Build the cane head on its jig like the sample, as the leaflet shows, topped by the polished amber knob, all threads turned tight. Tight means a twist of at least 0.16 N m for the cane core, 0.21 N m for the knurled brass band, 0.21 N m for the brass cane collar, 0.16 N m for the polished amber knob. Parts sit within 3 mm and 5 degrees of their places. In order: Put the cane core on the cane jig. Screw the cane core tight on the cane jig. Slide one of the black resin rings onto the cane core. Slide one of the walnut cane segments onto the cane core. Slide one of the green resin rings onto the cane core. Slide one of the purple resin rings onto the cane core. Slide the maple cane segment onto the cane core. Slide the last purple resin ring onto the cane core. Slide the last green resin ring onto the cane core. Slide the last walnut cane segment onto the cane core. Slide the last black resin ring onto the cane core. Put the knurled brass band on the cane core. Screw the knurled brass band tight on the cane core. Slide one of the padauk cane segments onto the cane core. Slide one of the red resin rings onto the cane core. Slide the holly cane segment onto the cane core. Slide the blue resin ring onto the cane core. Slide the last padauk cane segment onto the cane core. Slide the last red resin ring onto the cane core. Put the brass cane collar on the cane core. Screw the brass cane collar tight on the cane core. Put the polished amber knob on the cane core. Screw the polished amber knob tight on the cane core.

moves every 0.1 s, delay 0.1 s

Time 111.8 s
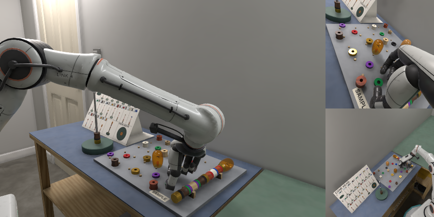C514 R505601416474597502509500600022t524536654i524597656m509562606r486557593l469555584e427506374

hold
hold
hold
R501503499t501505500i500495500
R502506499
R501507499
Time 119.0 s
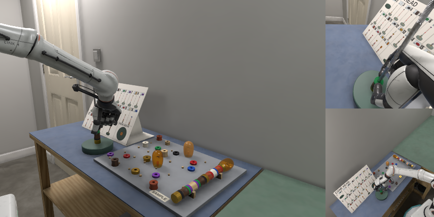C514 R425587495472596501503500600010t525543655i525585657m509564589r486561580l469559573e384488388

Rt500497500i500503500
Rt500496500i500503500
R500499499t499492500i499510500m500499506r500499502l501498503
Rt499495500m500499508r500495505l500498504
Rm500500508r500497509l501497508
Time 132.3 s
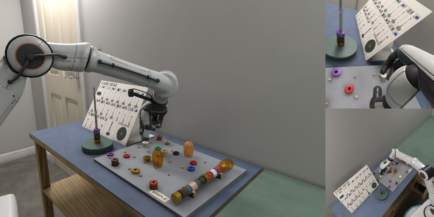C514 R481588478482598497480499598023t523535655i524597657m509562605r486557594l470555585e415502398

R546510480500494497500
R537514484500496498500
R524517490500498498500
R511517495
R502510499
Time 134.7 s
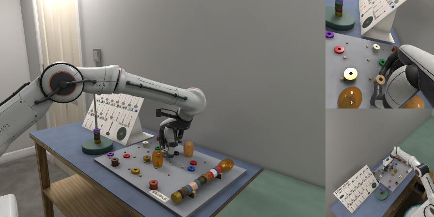C514 R502602470487599496471500596012t524542655i525588657m509562605r486557594l470555585e433518400

R499499499t500501499i500498498m500500499r500500499l500500499
Rt500504498i500496497m500500496r500500496l501500496
Rt501506498i501495498m500499495
R499496499m500500495r500500496l501501496
R499490499t501506498i501494498m500500495r500500496l501501496
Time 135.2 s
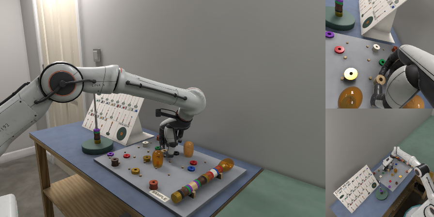C514 R502602470487599496471500596010t525542654i525587656m509561601r486557590l470555581e433518399

R497480500m500500496r500500496
R494468502m500500496r500501496l500501497
R485459506500501500500m500500496r500501496l500501497
R472453510499503500500
R463452513499505500500m500500496r499501496l500501497
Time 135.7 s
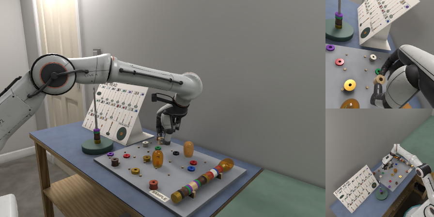C514 R497587472487599497473500596010t525543654i525586656m509562594r487557584l470557576e428513398

R460453514500506500500
R459454515500507501500m500501497r499501497l500501498
R459454515500507501500m500502498r500502498l500501498
R460455514500507500500
R459455514500508500500
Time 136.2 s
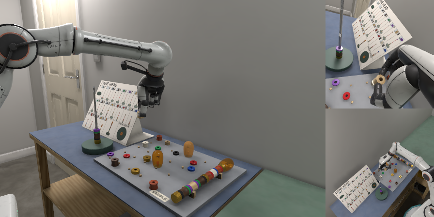C514 R474561480487599498485500599011t525543654i525586656m509563590r486559580l469559573e408497394

R459455514500508500500m500501499r499502499
R459454514500507501500
R460454514500506501500
R460456514500506500500
R459464515501504500500
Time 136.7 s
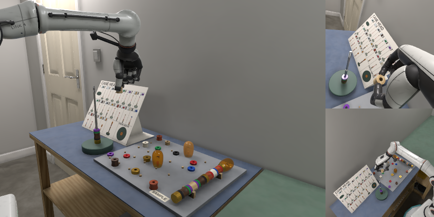C514 R452536487486599499500501600011t525543654i525586656m509564589r485561579l469559572e390489388

R459477514501502500500
R465492512
R470501510
R481505506
R492502502
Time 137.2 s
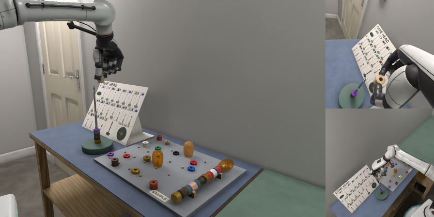C514 R432529494487599500503500600011t525543654i525586656m509564589r485561579l469559572e380486383

hold
hold
hold
hold
R500500498500501500500
hold
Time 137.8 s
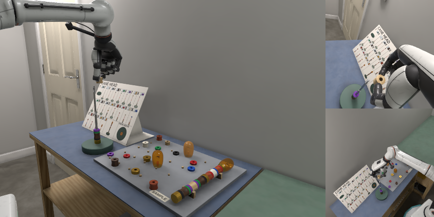C514 R431529495486599500503500600011t525543654i525586656m509564589r485561579l469559572e380486383

R500499498
hold
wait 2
R491500499
R483501500
R483501500
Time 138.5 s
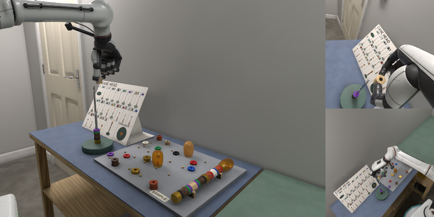C514 R430530494486599500504500600011t525543654i525586656m509564589r485561579l469559572e379486382

R490502499
R495503499
R498503499
R500504499500500501500
R500506499
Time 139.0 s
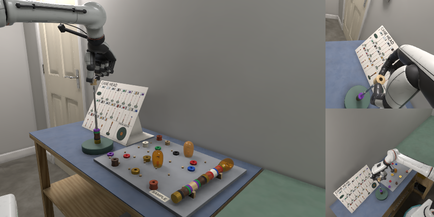C514 R425532495486599500504500600011t525543654i525586656m509564589r485561579l469559572e376485379

R500512499
R500517499
R500522498501500501500
R501525498501500503500
R501528499501500505500
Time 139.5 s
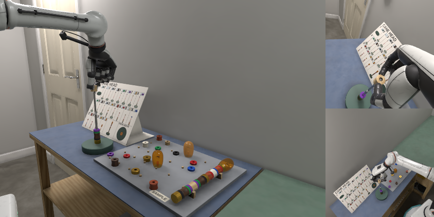C514 R425540495485599500503500600011t525543654i525586656m509564589r485561579l469559572e376485379

R501531499501500507500
R501532499500500506500
R501534498500500505500
R500540499
R500545499
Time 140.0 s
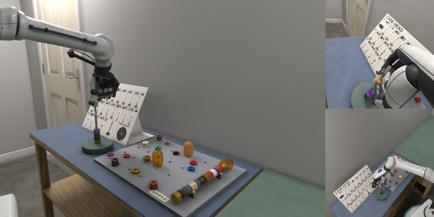C514 R425557495475597500503500600011t525543654i525586656m509564589r485561579l469559572e379486382

R499545499
R499540498
R500530498
R500518498
R500507499
